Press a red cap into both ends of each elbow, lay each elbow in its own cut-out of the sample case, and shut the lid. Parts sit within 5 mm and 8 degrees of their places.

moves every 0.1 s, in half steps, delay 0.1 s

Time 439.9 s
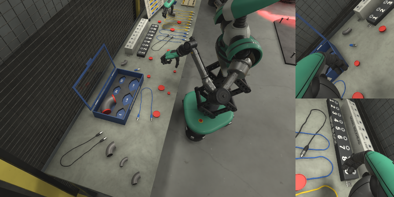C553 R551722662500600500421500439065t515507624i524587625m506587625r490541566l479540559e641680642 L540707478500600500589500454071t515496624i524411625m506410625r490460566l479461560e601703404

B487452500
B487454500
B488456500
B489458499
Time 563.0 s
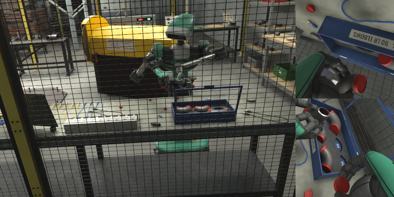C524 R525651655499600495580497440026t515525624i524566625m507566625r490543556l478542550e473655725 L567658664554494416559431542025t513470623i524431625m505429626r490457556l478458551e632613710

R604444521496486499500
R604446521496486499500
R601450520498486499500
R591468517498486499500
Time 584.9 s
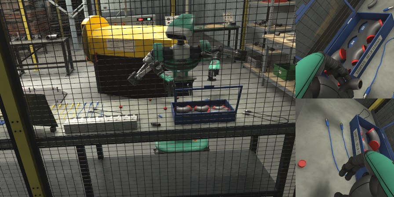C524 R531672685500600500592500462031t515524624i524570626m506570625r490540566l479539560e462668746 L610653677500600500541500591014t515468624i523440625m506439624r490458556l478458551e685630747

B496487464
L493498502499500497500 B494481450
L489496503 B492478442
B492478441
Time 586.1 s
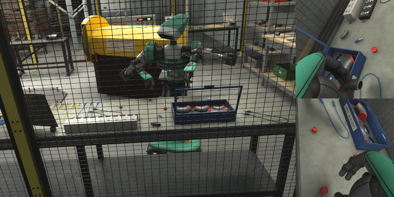C524 R492672702500600500580500440031t515524624i524570626m506570625r490540566l479539560e441668779 L566653675500600500563500578014t515468624i523440625m506439625r490457556l478458551e657630723

hold
hold
R503516499
R503534499
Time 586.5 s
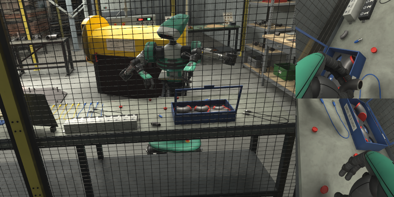C524 R492672703500600500580500440031t515524624i524570626m506570625r490540566l479539560e441668779 L566653675500600500563500578014t515468624i523440625m506439625r490457556l478458551e657630724

R503558499
R503574499
R503574499
R503564499
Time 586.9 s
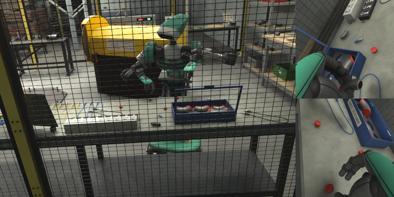C524 R493686702500600500580500440031t515524624i524570626m506570625r490540566l479539560e442672785 L566653675500600500563500578014t515468624i523440625m506439625r490457556l478458551e657630724

R503552499
R502544501
R502532501
R499520502
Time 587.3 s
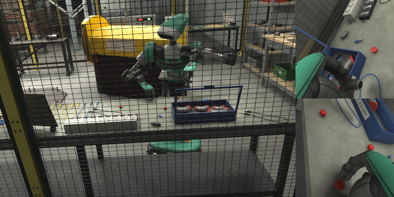C524 R493697702500600500580500440031t515524624i524570626m506570625r490540566l479539560e443674788 L566653675500600500563500578014t515468624i523440625m506439625r490457556l478458551e657630724

R500508500
R500502500
hold
hold
R498496499t500505500i500494500m500495500 L492500499505496504500
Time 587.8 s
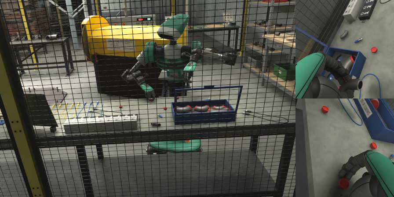C524 R493698702500600500580500440031t515523624i524570626m506570625r490540566l479539560e443674789 L566653675500600500563500578014t515468624i523440625m506439625r490457556l478458551e657630724

R498490499 L482502498513492506500
Rt500505500i500494500m500495500 L468506496522488511500
Rt500504500i500494500m500495500 L458510493529484516500
Rt500504500i500494500m500495500 L454512493532480519500
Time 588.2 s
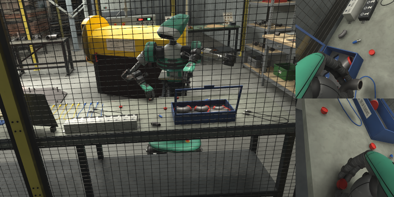C524 R493697702500600500580500440021t515528624i524564626m506565625r490540566l479539560e443674788 L562653675495600508559496581014t515468624i523440625m506439625r490457556l478458551e654631721

Rt500504500i500493500m500495500 L451510495532480519500
Rt500501499i500498499m500499499 L451510495532480519500
Rt501507498i499497498m500497498r500500499l500500499 L451512495534480519500
Rt501513496i499495497m500495497r500500497l500500497 L451512495534480519500
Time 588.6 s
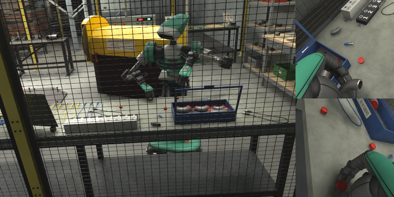C524 R493697702500600500580500440016t515529625i524559626m506561626r490540566l479539560e443674788 L551656675480593530548482586014t515468624i523440625m506439625r490457556l478458551e646634715

R500496500t501515496i499493498m500494498l501500497 L453512495534478519500
R500486500r500500497 L453512495532478519500
R500472500r500500497l501501498 L453514495532480519500
R500452500m499493497l501500498 L451514495532480519500
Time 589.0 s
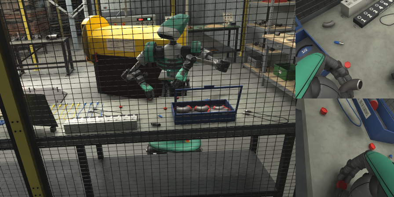C524 R493696702500600500580500440013t515532624i524559626m506561625r490540563l479539557e443674788 L540658674462579548538466586014t515468624i523440625m506439625r490457556l478458551e640638711

R503434499501502498500r500500497l500500498 L451514497534480519500e475518492
R505422491499510496500r500500497l500500498 L453514497534480517500
R510414482499520491500 L453514497532480517500
R516412470498532487500r500501498l500501498 L452514499532480519500
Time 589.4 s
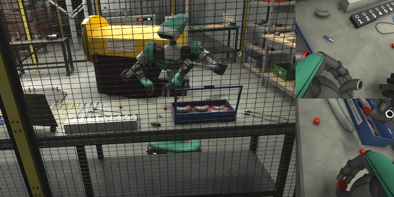C524 R493683701501600500578499437013t515532624i524558626m505561625r490540560l479540554e442671783 L529660674445559559531449580014t515468624i523440625m506439625r490457556l478458551e634643709

R521412461497540482500 L456514498530480518500
R525414456496546480500 L467512498525484514500
R528416452497550478500r499501499l500501499 L477506499516490509500
R528418452497550478500e530492440 L489500501507494504500
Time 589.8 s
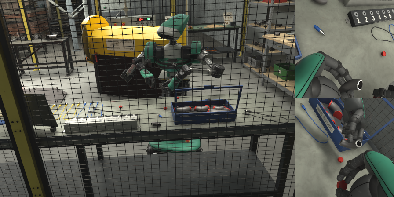C524 R499662691514599494552488416012t515532624i524558625m505561625r490541558l479541552e446668770 L518663673430537561527435571014t515468624i523440625m506439625r490457556l478458551e628649709

R528422454494550479500 L497500501
R531438456494546481500i498494498r500501499
R533458458495540482500
R526484466498528487500
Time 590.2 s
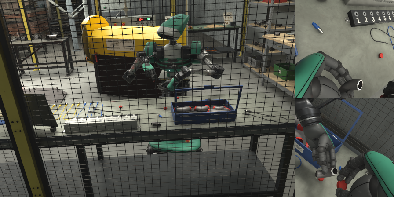C524 R505647681525595484517479404012t515532624i524557625m505561625r490542557l478542551e452666758 L517663674428535560527434570014t515468624i523440625m506439625r490457556l478458551e628649709

R517504480498516493500
R509508492
L499498502
hold
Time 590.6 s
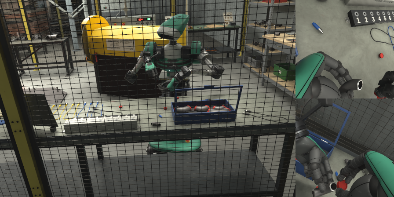C524 R509647677528594480506478403012t515532624i523557625m505561625r490542556l478542551e455667757 L517663674428535560527434570014t515468624i523440625m506439625r490457556l478458551e628649709

hold
R501504498
R504512495501500498500
R507520492
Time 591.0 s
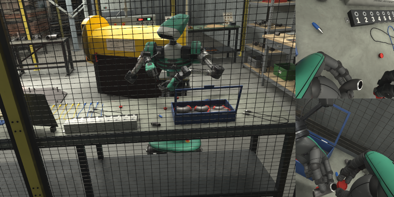C524 R509647677528594480506477403012t515532624i523557625m505561625r490542556l478542551e455667757 L517663674428535560527434570014t515468624i523440625m506439625r490457556l478458551e628649709

R508526490501500496500
R507522492
R506516496
R503512497
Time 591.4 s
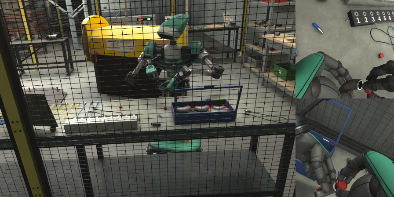C524 R510652675530593481506478403012t515532624i523557625m505561625r490542556l478542551e456669758 L517663674428535560527434570014t515468624i523440625m506439625r490457556l478458551e628649709

R503510499
R502506501
R502504501
Rt499512496i499496498m501493497r500501499
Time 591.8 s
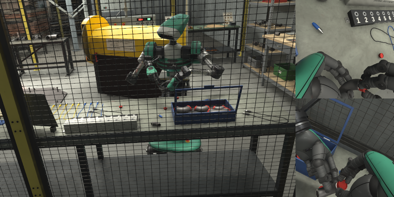C524 R511654674530593481506478403012t515532624i523557625m505561625r490542556l478542551e456670759 L517663674428535560527434570014t515468624i523440625m506439625r490457556l478458551e628649709

R500500500
hold
hold
Rt502521492i499491497m499489495r500500501
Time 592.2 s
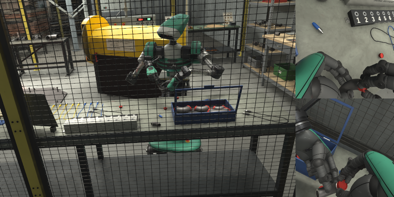C524 R511655674530593481506478403012t514532624i523557625m507561625r490543556l478542551e456670759 L517663674428535560527434570014t515468624i523440625m506439624r490457556l478458551e628649709

R500502500t503529488i498487495m499485493
R503508499
R505516497t503530487i497485494m499484492r500501499
R510526495 Lt502476491i498516494m499511496
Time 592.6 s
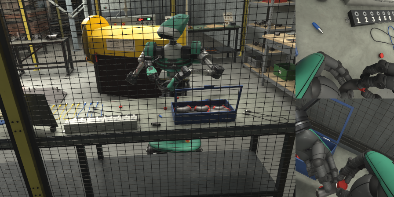C524 R511655674530593481506478403012t514533624i524557625m507561625r490543557l478542551e456671759 L517663674428535560527434570014t515468624i523440625m506439624r490457556l478458551e628649709

R513536494
R514538496
R511534497t505529487i496489495m499483492 Lt504479492i498518492m501514493
Ri495488495m499484493 Lt505477491i498516494
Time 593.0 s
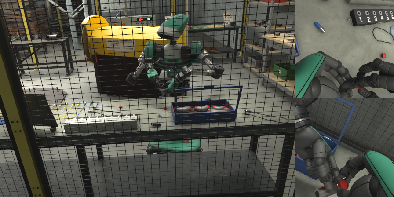C524 R512659673530593480505477403010t513534623i525555624m506562625r490543556l478542551e457673761 L518665673429536560525433570014t513465623i523437626m504436626r490457556l478458551e628649709

hold
R504512501
R499502504
R494486506
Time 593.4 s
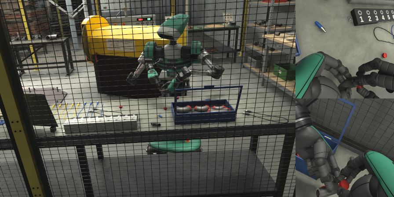C524 R512659673530593480506477403010t513535623i523557625m504562625r490543556l478542551e457672761 L518665673429536560525433570014t513463623i524435626m506434626r490457556l478458551e628649709

R491474510t505528488i498485494
R491470510
R492474506 Lt503477490i497516495m499514494
R495482503 Lt503476490i498513495m499512495
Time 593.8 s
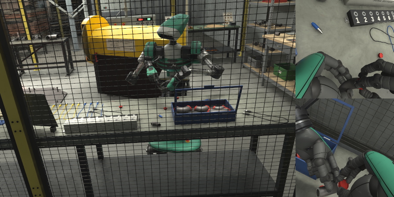C524 R511655674530593481506478403010t514535623i524556625m504562625r490543556l478542551e456671759 L517662674428535560527434570014t515466624i524438626m507437625r490457556l478458551e628649709

hold
Lt502481492i498512496m500510496
hold
Li498509497m499509496
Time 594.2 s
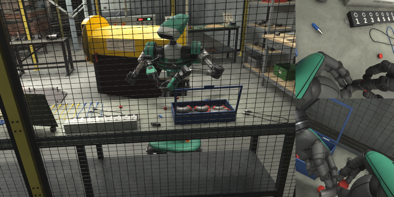C524 R510653675530594481506478403009t515535623i525556625m504562625r490543556l478542551e456670759 L517662673428535560527434570001t518461622i523446624m506444623r490457556l478458551e628649709

Lt499489495i499502498m499502498r500501502l500501501
Lt498505500i501490501m500491501r500503504l501502505
Lt497516502i502482502m501484503r500502508l500501506
Lt497520503i502481502m501484503r500501505l501501507
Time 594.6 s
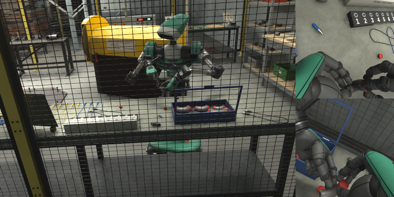C524 R510653675530594481506478403009t515535623i525556625m504562625r490543556l478542551e456670759 L517662673428535560527434570002t518461622i523445623m506443622r490458558l478460552e628649709

Lt496519502i500489501
Lt498512500i499497500r500500502
Lt499504500
Lt500498500r500500502
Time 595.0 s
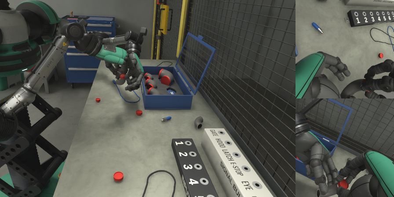C526 R481565428517593531597478513009t514535623i525556625m504562625r490543556l478542551e401582367 L481575435445535424428434522041t514483624i524427625m507428625r490459564l479461559e438561543

Lt501495500r500500502
hold
R498498499
Lt500499500
hold
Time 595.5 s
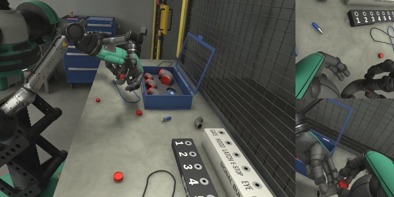C526 R481565428517593531597478513009t514535623i525556625m504562625r490543556l478542551e401582367 L481575435445535424428434521037t515479624i524428625m507427625r490459566l479461559e438561543

hold
hold
L498500499
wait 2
Rt503528488i496486493m502483492
hold
L498498499499502502500t500498500i500501500m500502500
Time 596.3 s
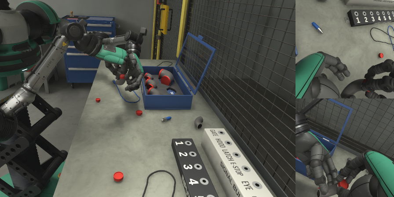C526 R481565428517593531597478513009t514535623i525555625m504562625r490543556l478542551e401582367 L481575435445535424428434521037t515479624i524428625m507427625r490459566l479461559e438561543

L499498497498504506500t501489498i499505499m500506498r500500498l500500499
Rt505529487i496488495 L498498495498508510500t502479495i499510498m499510497r500500497l500500497
L498498495497512512500t502474492i499512497m499512496r500500497
Rt508529487i497491496m498480491 L497498492496514516500t499506502i501497501m500496502r500500502l500500501
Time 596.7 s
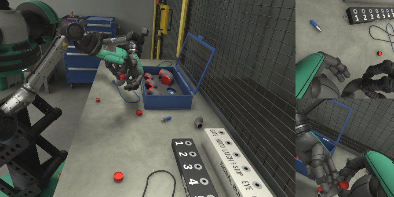C526 R481565428517593531597478513009t510535623i524552624m507564626r490543556l478542551e401582367 L480574434440531426433431525017t516467622i523435624m506435623r490460564l479461557e439562540

L497498490496514516500t498516504r500500502l500500502
Rt512528487m499479490 L496498490497514514500t498522505r500500502
Rt511525490i498493497m500480491l500500499 L496496494498510510500t499513501l501500501
Rt509519493i499495498m500483492 L497496497498506506500t500501500
